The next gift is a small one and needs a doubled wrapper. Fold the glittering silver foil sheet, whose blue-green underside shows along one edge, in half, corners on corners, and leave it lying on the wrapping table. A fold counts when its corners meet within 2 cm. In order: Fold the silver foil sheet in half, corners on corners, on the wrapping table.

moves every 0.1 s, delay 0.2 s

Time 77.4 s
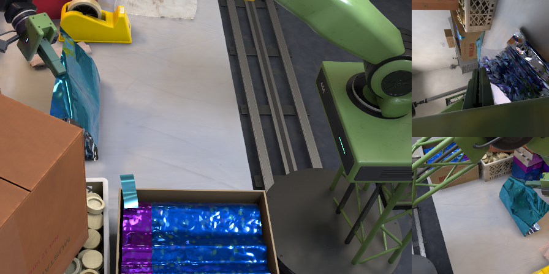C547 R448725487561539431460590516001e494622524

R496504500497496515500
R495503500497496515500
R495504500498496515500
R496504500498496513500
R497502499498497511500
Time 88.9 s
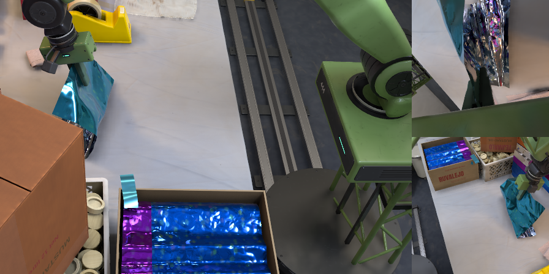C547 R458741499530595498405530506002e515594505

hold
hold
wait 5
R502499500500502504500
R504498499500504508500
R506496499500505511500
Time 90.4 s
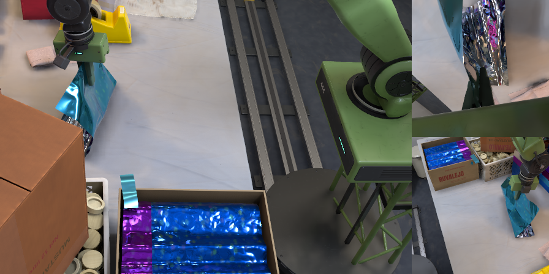C547 R461740499512599496402513515002e523585506

R500500500
hold
hold
hold
hold
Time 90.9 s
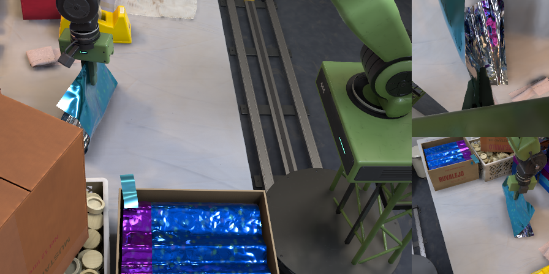C547 R462739499508600495402509516002e525583506

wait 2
R501500500500501501500
R505500499500501503500
R509500499500500505500
R511500498501500507500
R512500498501501509500
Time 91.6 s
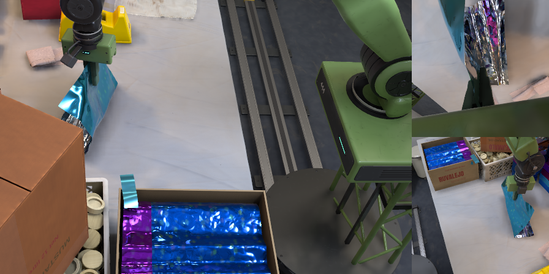C547 R463739498506600495402506517002e526583506

R512500498501502509500
R511501499500502507500
R508506499499501502500
R505508499499501497500
R502507499
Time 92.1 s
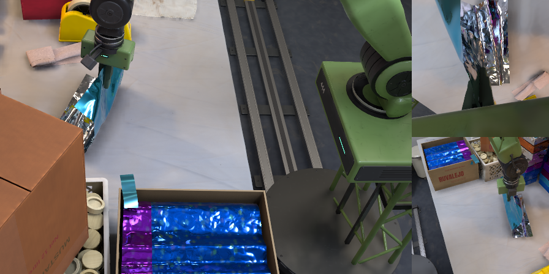C547 R469740498492600496402493519002e532577505

hold
hold
hold
hold
hold
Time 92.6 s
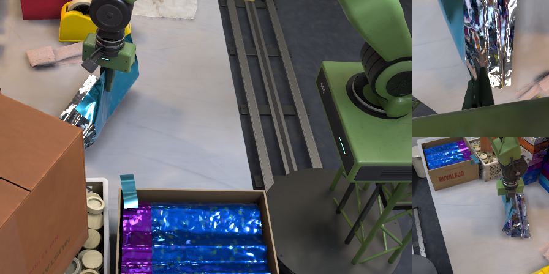C547 R470742497495600495402496520002e531579505

R499500501
hold
hold
hold
hold
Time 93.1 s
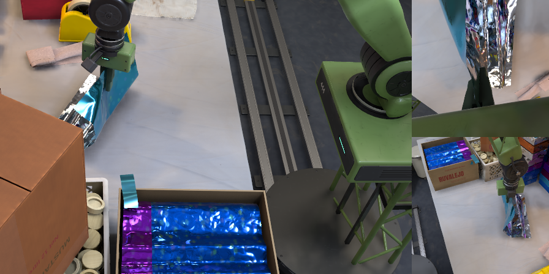C547 R470742498495600495402496520002e531579505

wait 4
R501492501499499498500
R501483501499498495500
R502474502499497493500
R503469501499495490500
R509467502498494487500
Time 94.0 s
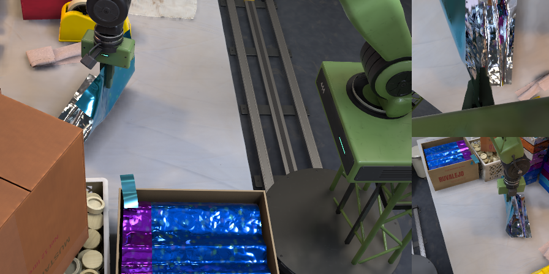C547 R470739498498600494402500518002e532577506

R513469502498494485500
R518471503498494484500
R523474503498494483500
R525482503498494483500
R526489503499494483500
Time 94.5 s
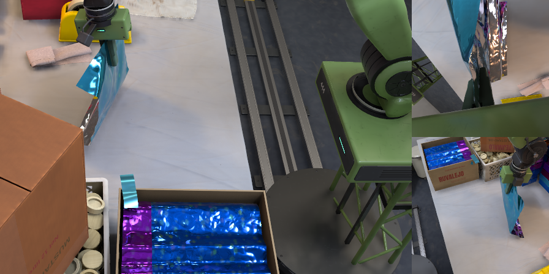C547 R476722499522597493403523508002e537573508

R527496503499494483500
R528500503500494483500
R527504503500494483500
R523506502500495483500
R511512501500496483500
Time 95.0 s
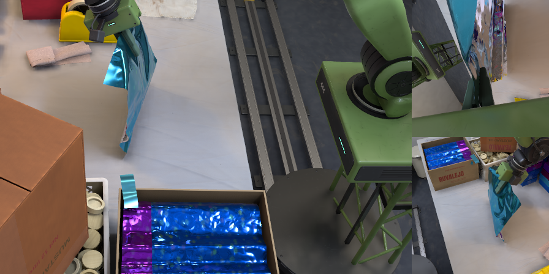C547 R490716501551586496414551498002e534576508

R499518500501497484500
R488523500501499487500
R482521499500500491500
R483516499500500495500
R488510499
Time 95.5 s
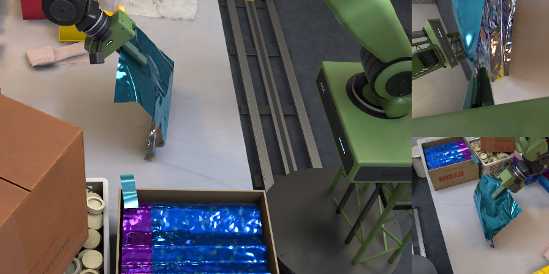C547 R493724502573568501432573494002e519590506

R495504499500500499500
hold
R500501500
hold
hold
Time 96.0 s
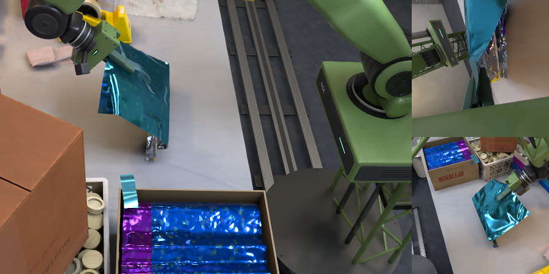C547 R488729501577564501436577494002e511598505

hold
hold
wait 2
R501500500500500496500
R503501500501500491500
R504504500501500487500
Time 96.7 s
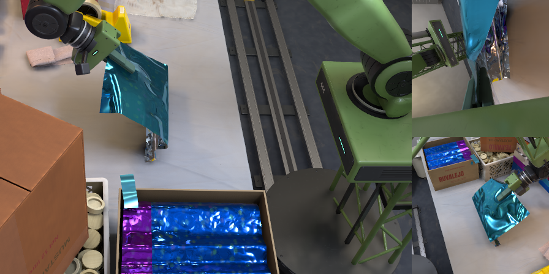C547 R488729502577564501436577494002e511599505

R505505500501500484500
R505506501501500482500
R505507501501500482500
R505508500501500482500
R504510500501500482500
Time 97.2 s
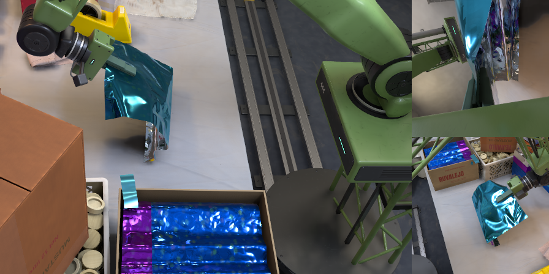C547 R490731502590544503456590496002e502610504

R504512500501500482500
R504512500501500483500
R502514500501500483500
R500515500501500485500
R493519500500500493500
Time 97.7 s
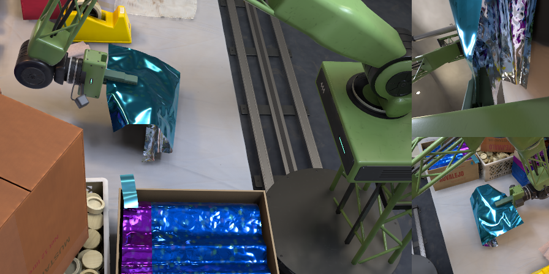C547 R492736502599513504487599499002e490629503

R485522499500500502500
R479523499500500508500
R477519498499500511500
R480513499499500511500
R485508499500500508500
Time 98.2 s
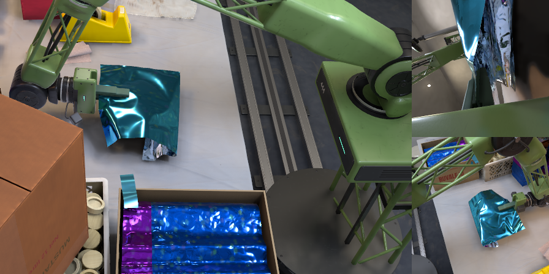C547 R487747501600506504494600500002e483644503

R492504500500500504500
hold
hold
hold
hold
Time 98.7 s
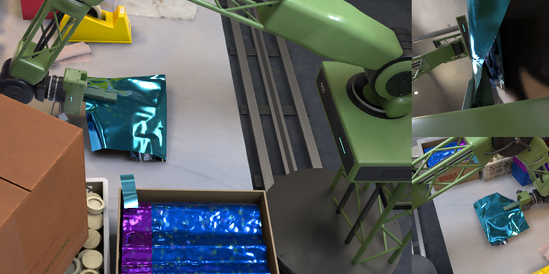C547 R480751501598517504483598498002e483644503

hold
hold
hold
hold
hold
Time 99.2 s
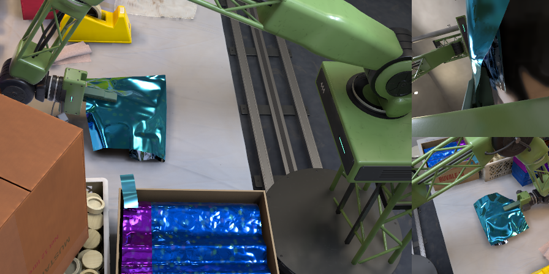C547 R480750501598517504483598498002e483644503

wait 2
R506496500500500502500
R512490500500500505500
R520482501499500508500
R526479502499500510500
R534477502499500513500
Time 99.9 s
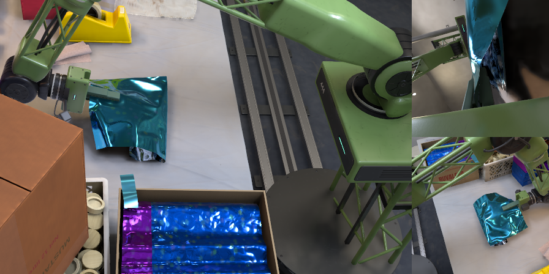C547 R483749501598520503480598498002e485640503

R539479502499500514500
R545484503500500512500
R548491503500500509500
R550496503500500506500
R550497503500500504500
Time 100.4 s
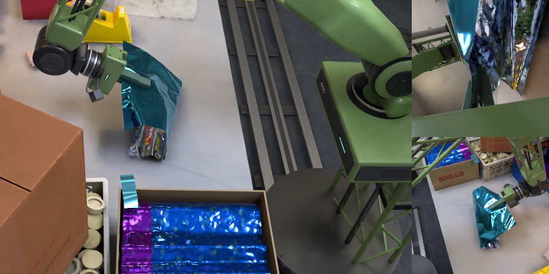C547 R502738503591541503459591496002e501612504

R550498503
R551498503500500502500
R551499503500500502500
R551499504500500502500
R549501503500500502500
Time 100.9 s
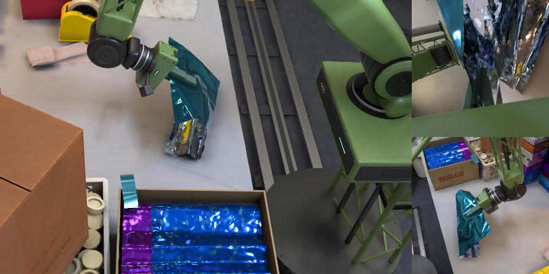C547 R529737505588547503453588496002e511598506

R547504503499500502500
R538512503
R527520502
R516520501
R510514501
